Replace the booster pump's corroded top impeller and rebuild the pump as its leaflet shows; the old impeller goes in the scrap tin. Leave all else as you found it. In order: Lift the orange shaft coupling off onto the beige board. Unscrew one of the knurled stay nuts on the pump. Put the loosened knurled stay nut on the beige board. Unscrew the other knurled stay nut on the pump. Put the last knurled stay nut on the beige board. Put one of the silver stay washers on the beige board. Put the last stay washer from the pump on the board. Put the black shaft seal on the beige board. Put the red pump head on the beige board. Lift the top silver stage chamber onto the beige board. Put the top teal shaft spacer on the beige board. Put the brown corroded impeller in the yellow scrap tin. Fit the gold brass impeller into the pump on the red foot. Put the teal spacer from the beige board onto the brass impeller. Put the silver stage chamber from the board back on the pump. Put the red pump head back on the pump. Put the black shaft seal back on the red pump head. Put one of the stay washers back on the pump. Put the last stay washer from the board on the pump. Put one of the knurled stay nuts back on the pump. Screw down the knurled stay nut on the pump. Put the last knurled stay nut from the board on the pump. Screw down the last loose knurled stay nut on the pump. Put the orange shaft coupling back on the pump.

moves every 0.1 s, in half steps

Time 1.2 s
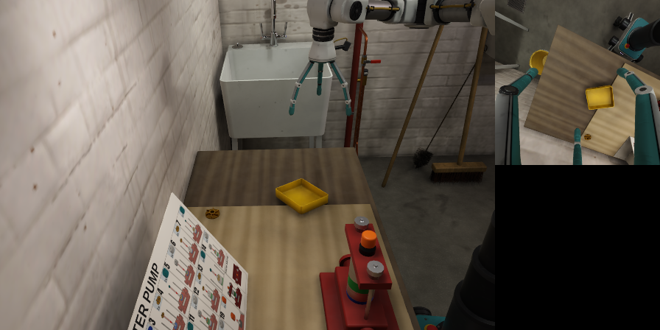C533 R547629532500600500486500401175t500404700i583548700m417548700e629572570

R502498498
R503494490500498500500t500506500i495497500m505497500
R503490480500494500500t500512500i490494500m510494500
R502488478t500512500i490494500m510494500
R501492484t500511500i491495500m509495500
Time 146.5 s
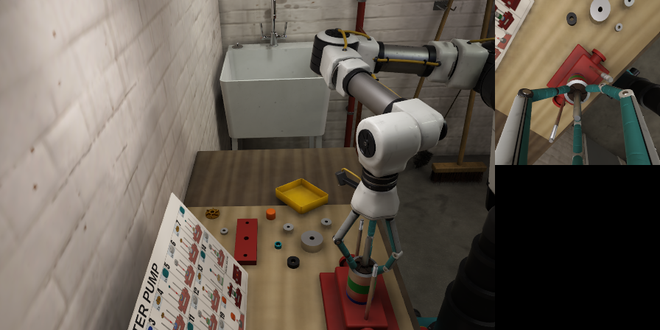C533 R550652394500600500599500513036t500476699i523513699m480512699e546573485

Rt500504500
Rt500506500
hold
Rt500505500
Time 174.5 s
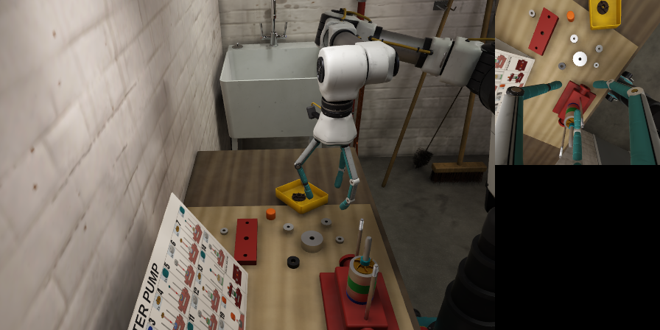C533 R536636430500600499600500496074t500457699i537522699m463521700e555571520

R477608571e526566569
R481618558e523566556
R485624546
R491624531
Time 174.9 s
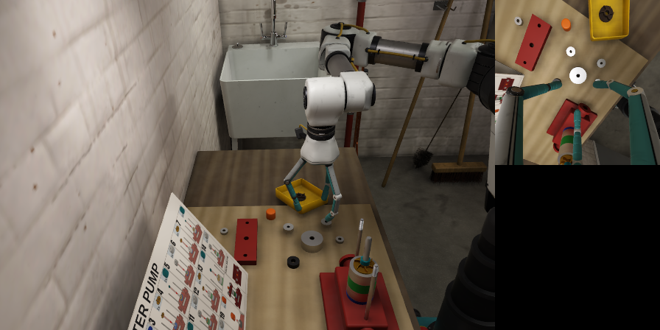C533 R532656442501600500600499496074t500457699i537522699m463521700e558583529

R495620519
R499598508
R500572502
R502538498
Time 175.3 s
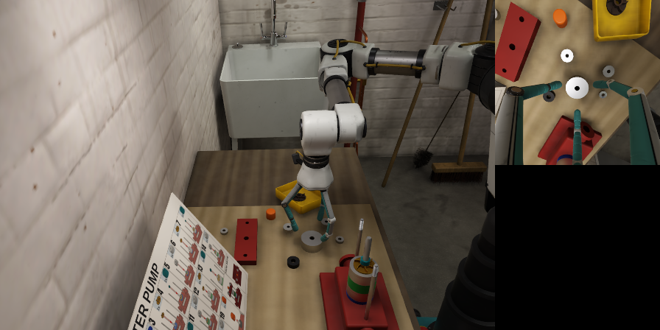C533 R531675445501600500600499496074t500457699i537522699m463521700e560594531

hold
R500502498
hold
hold
R502518498t500503500i498499500m503499500
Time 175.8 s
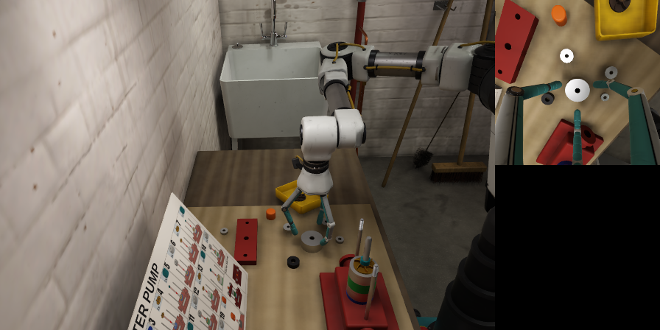C533 R531677445500600500600500496074t500457699i537522699m463521700e560595531

R502538498t500505500i496497500m504498500
R502546498t500505500m504498500
R500538498t500505500i496498500m504497500e502516500
R502522498t500505500i496498500m504497500
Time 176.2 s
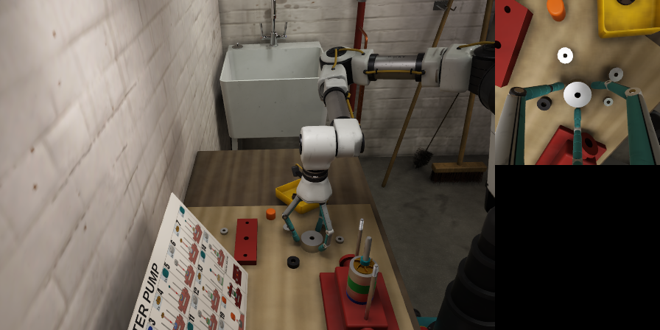C533 R531684445500600500600500496063t500462699i533519700m467519700e560599531

R502510498t500505500i496498500m505497500
Rt500505500i496498500m505498500
Rt500500501i496498500m505498500
Rt500501500i499499500m502499500
Rt500507498i493496498m508495498
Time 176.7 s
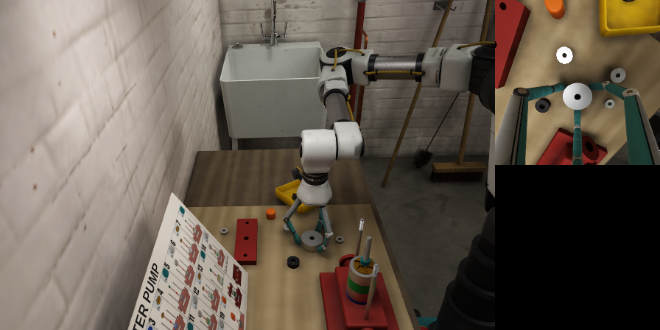C533 R531686445500600500600500496054t500466700i529517700m471517700e560599531

R502494498t500513497i486492497m514491496
R502488498t500515496i482490495m519489494
R502468498
R500448498
R501416496m517488495
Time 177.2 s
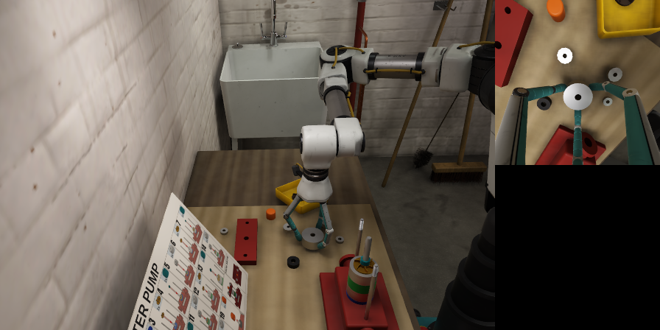C533 R531682445500600500600500496052t500468699i528517699m472517699e560597531

R503390492
R506372485
R510366475e492426489
R516368462e488422476
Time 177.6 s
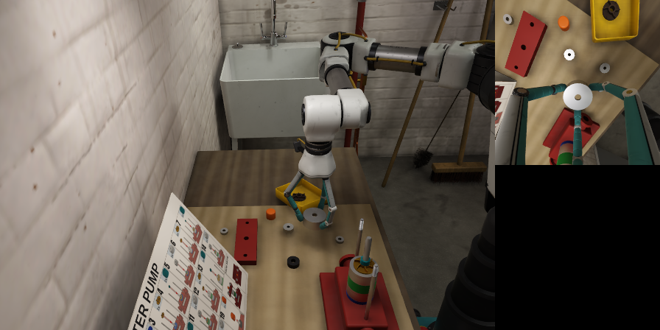C533 R532661443500600500600500496052t500468699i528517699m472517699e559586530

R518372452
R524378439
R528386427
R532396414
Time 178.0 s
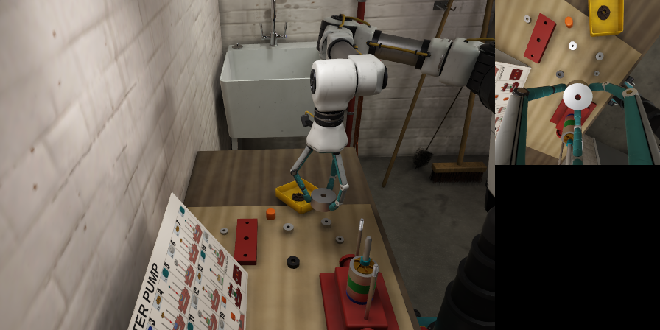C533 R535640433500600500600500496052t500468699i528517699m472517699e556573522

R535406404
R539418395e478444407
R542432387e483446404
R545450382
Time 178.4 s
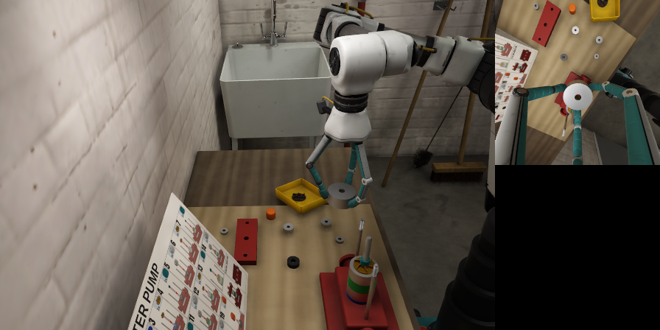C533 R541626418500600500600500496052t500468699i528517699m472517699e551563506

R547468380
R541494393
R534518412
R521536447
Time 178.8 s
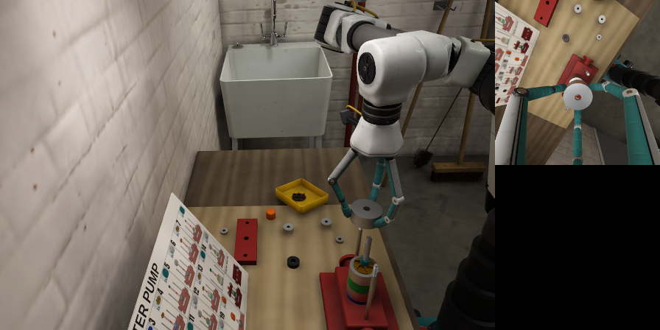C533 R549623397500600500600500496052t500468699i528517699m472517699e549560488

R510540475
R505528493
Rm517487494
hold
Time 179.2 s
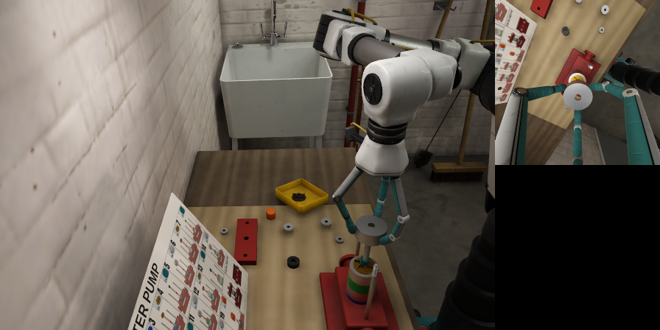C533 R550629394500600500600500496052t500468699i528517699m472516699e548563485

R502498498
hold
hold
R500504498
R500508498
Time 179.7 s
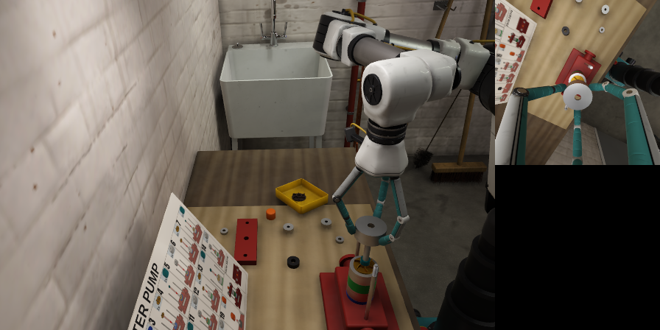C533 R550629394500600500600500496052t500468699i528517699m472516699e548563485

R500514498e499502504
R503516496
R503522496
R505528497
